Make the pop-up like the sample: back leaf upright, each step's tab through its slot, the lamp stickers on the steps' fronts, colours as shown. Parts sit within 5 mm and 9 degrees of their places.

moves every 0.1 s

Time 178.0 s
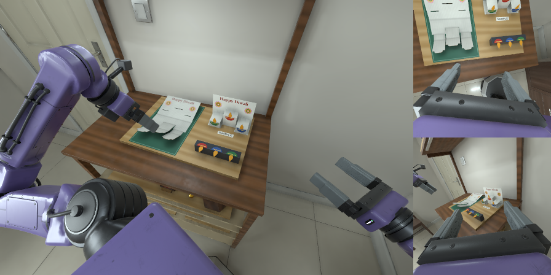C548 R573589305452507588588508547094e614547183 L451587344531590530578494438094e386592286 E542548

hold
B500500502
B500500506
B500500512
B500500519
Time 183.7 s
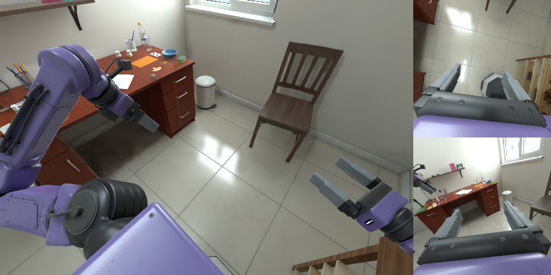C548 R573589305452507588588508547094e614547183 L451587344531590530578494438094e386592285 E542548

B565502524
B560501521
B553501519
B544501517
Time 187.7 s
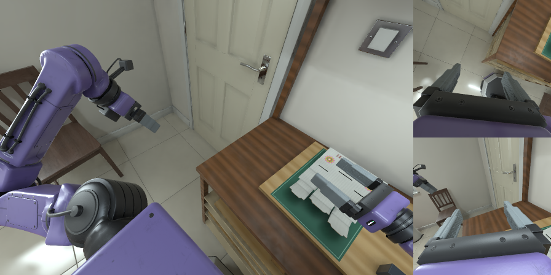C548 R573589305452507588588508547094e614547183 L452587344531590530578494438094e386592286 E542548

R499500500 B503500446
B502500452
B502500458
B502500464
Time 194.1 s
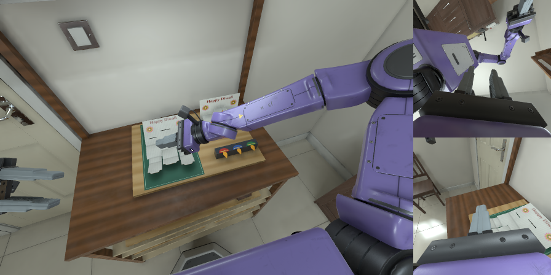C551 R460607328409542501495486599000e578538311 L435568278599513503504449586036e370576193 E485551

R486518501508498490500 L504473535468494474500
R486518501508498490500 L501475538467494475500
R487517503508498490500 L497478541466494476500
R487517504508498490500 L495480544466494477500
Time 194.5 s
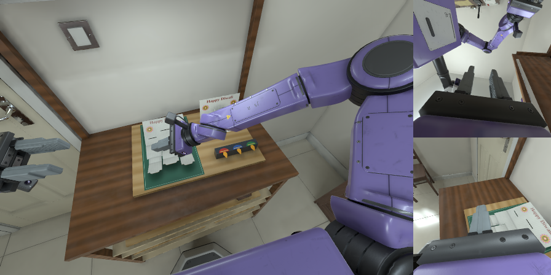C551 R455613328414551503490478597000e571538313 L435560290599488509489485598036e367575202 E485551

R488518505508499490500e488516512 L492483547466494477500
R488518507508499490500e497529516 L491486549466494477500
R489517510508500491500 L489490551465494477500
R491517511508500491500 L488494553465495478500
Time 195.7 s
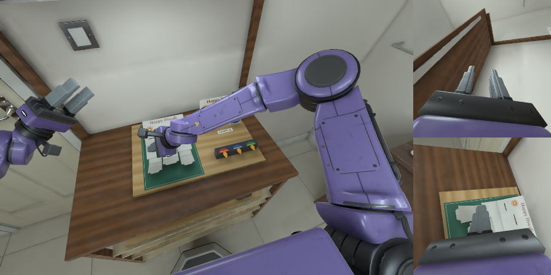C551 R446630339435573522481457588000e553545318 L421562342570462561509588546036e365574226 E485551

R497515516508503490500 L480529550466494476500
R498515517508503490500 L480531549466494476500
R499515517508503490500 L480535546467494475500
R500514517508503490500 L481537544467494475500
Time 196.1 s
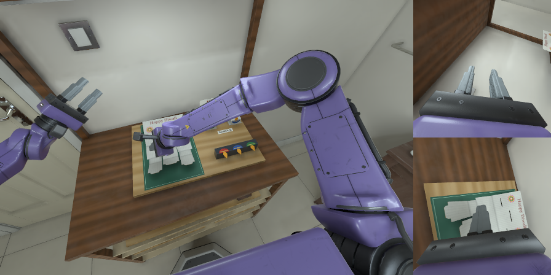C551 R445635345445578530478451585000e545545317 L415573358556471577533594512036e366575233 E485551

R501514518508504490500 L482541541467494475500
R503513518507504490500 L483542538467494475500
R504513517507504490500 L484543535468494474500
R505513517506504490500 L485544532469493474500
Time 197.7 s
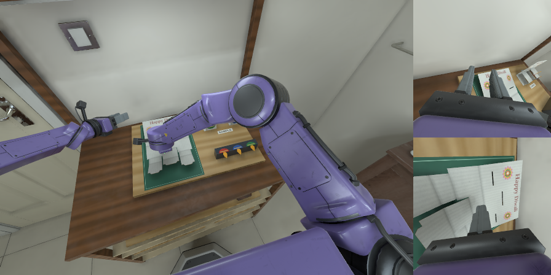C551 R451650363481582553474443578000e523551312 L407630384535541584592467477036e382563266 E485551

R497512508501503499500e495516502 L512532498473490469500
R498510508501503500500 L515530497473490469500
R498509506 L518526496473490469500
R499506506501502500500 L520523496474490469500
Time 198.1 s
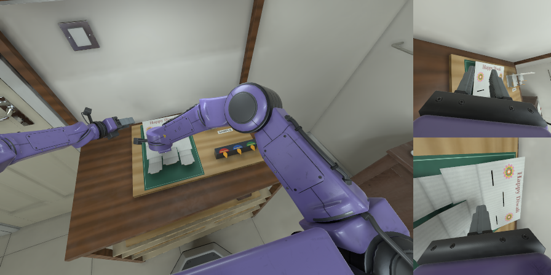C551 R450654366483582555476443578000e522556312 L411640383543551574576435501036e392560275 E485551

R500505503 L520520497475491471500
R500503503 L518519500478491473500
R500502501 L510523511484490480500
L502528522490489488500
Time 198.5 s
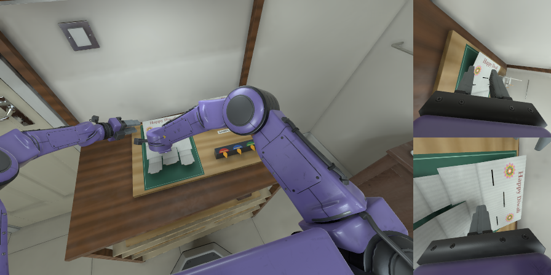C551 R450655367484582555476442578000e521558313 L416646384551554567553419525036e399564281 E485551

L496527526496490496500
L493521524500492500500
L494512515501494501500
L496505508
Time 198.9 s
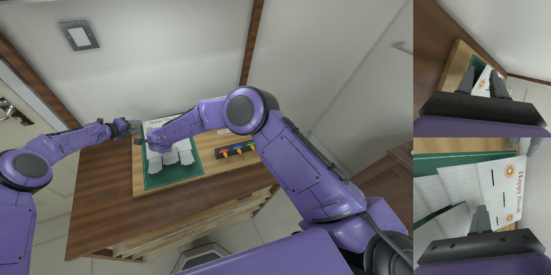C552 R450655366483582555476442578000e521558312 L415653391546555570550419531036e405576285 E485551

hold
hold
hold
R499506503 L505502502
R499511505 L510503505
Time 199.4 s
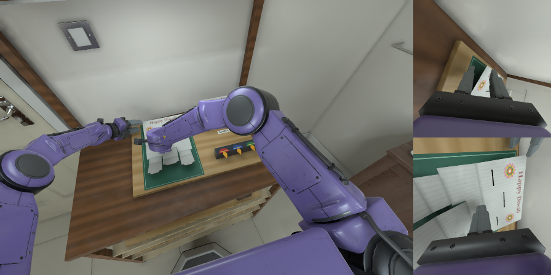C551 R450655367483582555476442578000e521558313 L415653392545554571550419531036e405576285 E485551

R498516507 L517504507501501501500
R499516507 L519502508503503503500
R499514505 L518497505506507507500
R500511502 L513491501509511510500
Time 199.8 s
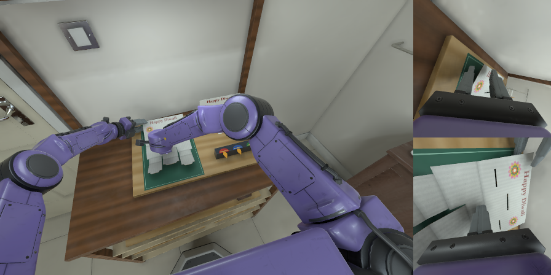C552 R450660369484582555476443578000e520563313 L420654394545554571553420527036e408578286 E485551

R500506500500500500500 L509488496512514512500
R500504499 L506486494513515513500
L505487494513516513500
L505488494513516513500
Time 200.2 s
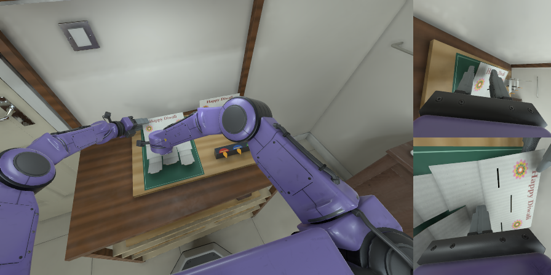C551 R450661369484582556477442578000e519564313 L423650393549551570567426507036e405575286 E485551

L505488493513517513500
L505488492513517512500
L505489492513517512500
L504489492513517511500
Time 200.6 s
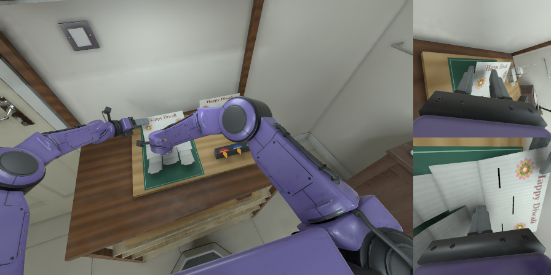C551 R450661369484581556477442578000e519564313 L424646390555548568576437484036e403573284 E485551

L505490491513517511500
L505490490514518510500
L505490489514518510500
L505490488514518509500
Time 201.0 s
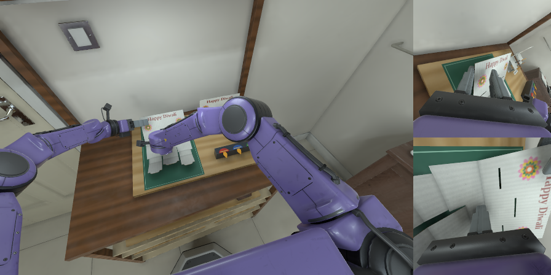C551 R450661369484581556477442578000e519564313 L425643387562546564577451460036e400572283 E485551

L505490487514518509500
L505491486514519508500
L505491485514519507500
L505492484513519506500
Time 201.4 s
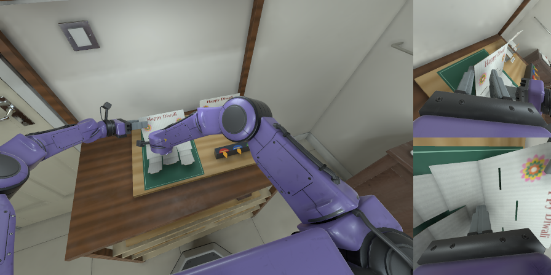C551 R450661369484581556477442578000e519564313 L427640383570542557571466438036e398571281 E485551

L505492483513519506500
L505493482513520505500
L504493481514521504500
L503494480513521503500
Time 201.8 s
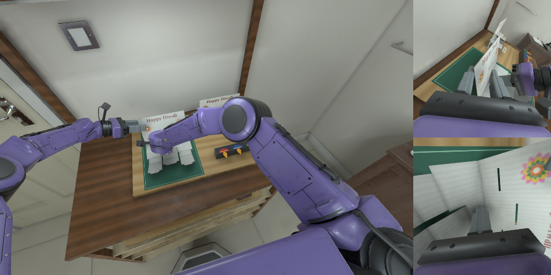C551 R450661369484581556477442578000e519564313 L428637377579539547557481420036e397573280 E485551

L503495479513521503500
L502495479513520502500
L502497480512518501500
L502497484509515501500
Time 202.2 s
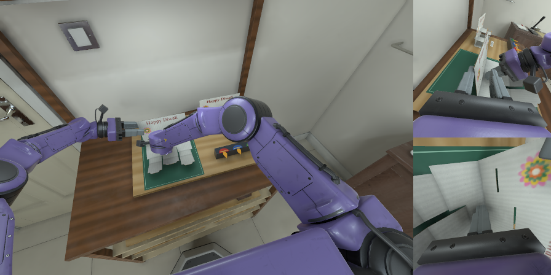C551 R450661369484581556477442578000e519564313 L429635370587535533537495407036e396575280 E485551

L501499489506511500500
hold
hold
L500500500500500500464
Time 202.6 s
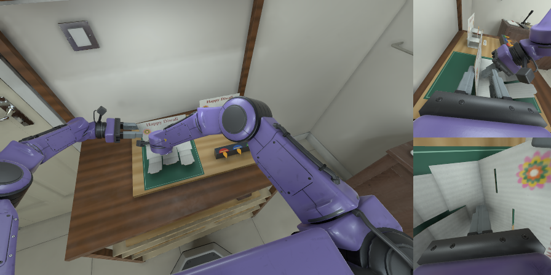C551 R450661369484581556477442578000e519564313 L429635367590534527528500404036e396577280 E485551

hold
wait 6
L501501501
hold
hold
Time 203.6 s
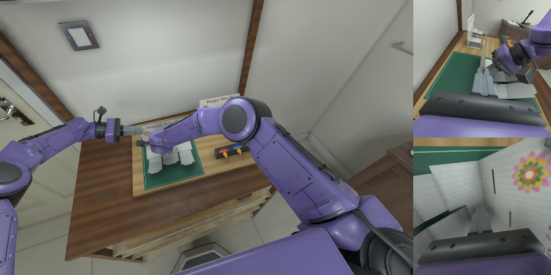C551 R450661369484581556476442578000e519564313 L430635367590534527529500404000e396577280 E485551

R500495496
R500487491
R501473481
R501463472500501500500
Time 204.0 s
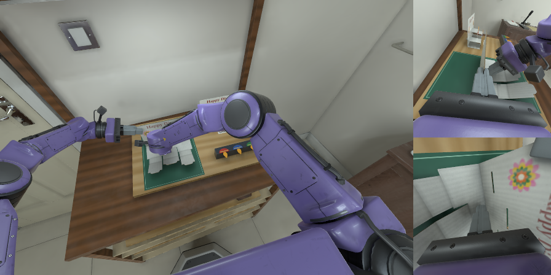C551 R450656366483582555476442578000e520560313 L430635367590534527529500404000e396577280 E485551

R501464457
R501471443
R501479434 L500501501
R501484430e499472486
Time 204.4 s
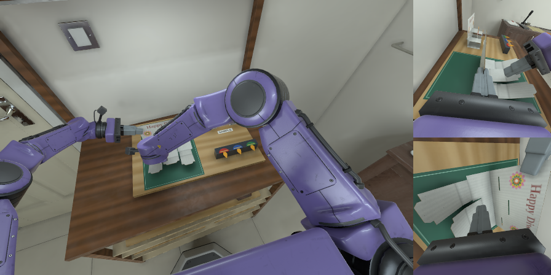C551 R450647348484582555477442578000e521547309 L430635367590534527529500404000e396577280 E485551

R501487429e498479487
R501491430e498489493
R499502440e494501496
R497515452e492516503
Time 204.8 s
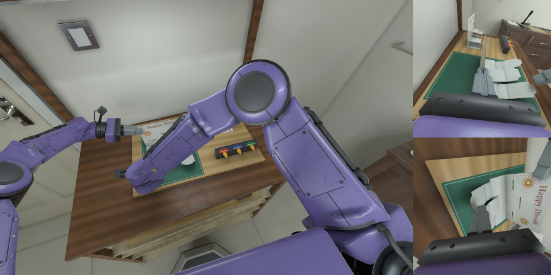C551 R450645327484582556477442578000e520542306 L430635367590534527529500404000e397577280 E485551

R496526472e492528509
R495528488e495532512
R494514505e501522511
R493496516e506507507
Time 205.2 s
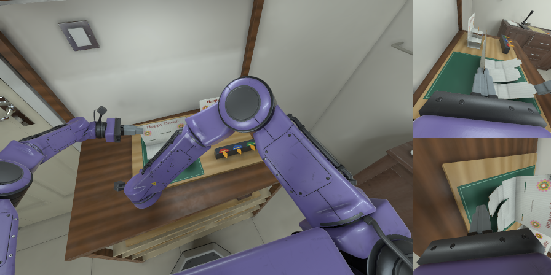C551 R448652323484582555477442578000e518551308 L430635367590534527529500404000e397577280 E485551

R492478526
R491468531
R489466537
R488469542
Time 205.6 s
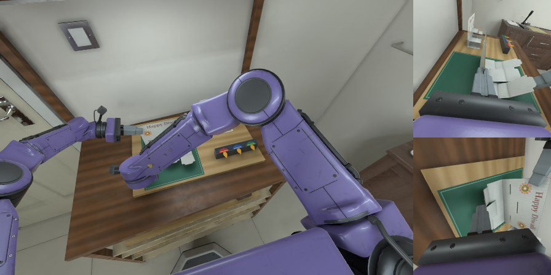C551 R445642333484582555477442578000e521549310 L430635367590534527529500404000e397577280 E485551

R487476547
R486483549
R485492551
R485499551
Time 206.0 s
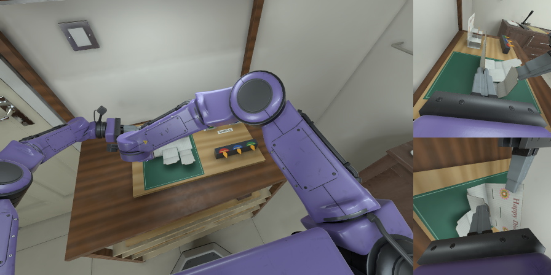C551 R440637349484582555477443579000e523550311 L430635367590534527529500404000e396577280 E485551

R486507547
R488511542
R490514534
R492516526
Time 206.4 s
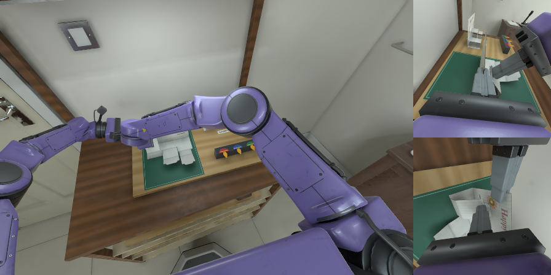C551 R437640362484582555477443579000e520559312 L430635367590534527529500404000e397577280 E485551

R495518516
R498519507
R500520500
R501522498
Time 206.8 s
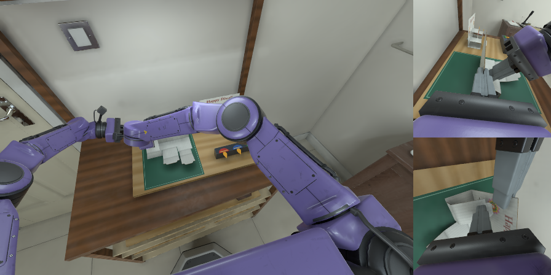C551 R436645364484582555477442578000e517564313 L429635368590534527529500404000e396577281 E485551

R501522499
R500522501
R499519503
R500514504
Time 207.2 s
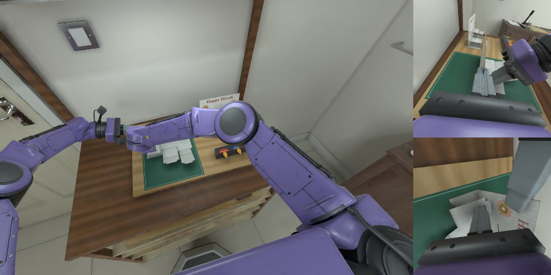C551 R436651363484582555477443579000e517567312 L429635368590534528529501404000e397577280 E485551

R500510504
R500507504
R499503504
R498501504
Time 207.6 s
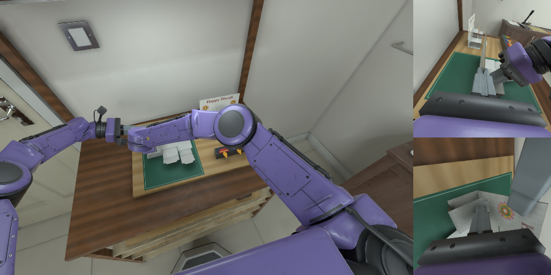C551 R436652365484582555477442578000e516569312 L430635368590534528529501404000e396577280 E485551

R498499504
R499497503
R500493499
R502489492
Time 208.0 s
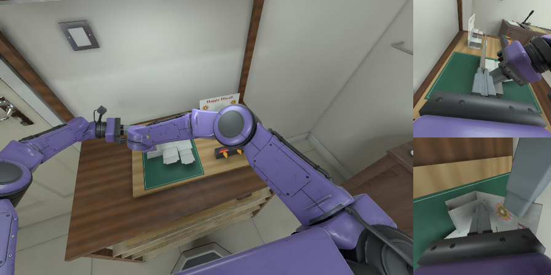C551 R436651365484582555477442579000e516569312 L430635368590534527529500404000e397577280 E485551

R507490477
R511494462
R515499451
R515502449
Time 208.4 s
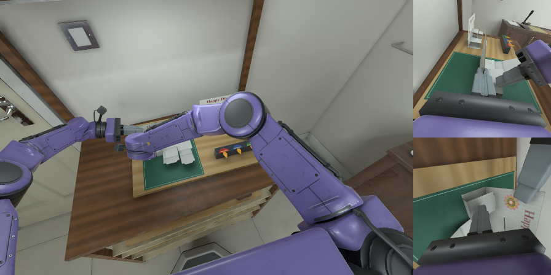C551 R439649353484582555477442578000e519562313 L430635368590534527529500404000e397577280 E485551

R513511459
R508520473
R503523492
R499518505
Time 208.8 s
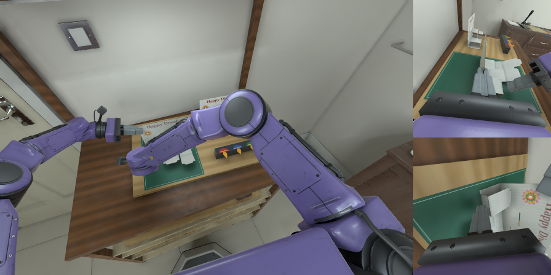C551 R441654345484582555477442578000e519560312 L430635368590534527529500404000e397577280 E485551

R497510512
R496505513
R497502511
R497500509
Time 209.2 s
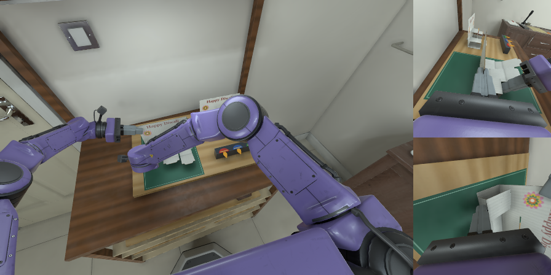C551 R440656349484582555477442579000e518564312 L430635368590534527529500404000e396577280 E485551

R498500506
R499500504
R501499499503500501500
R503498492506500502500
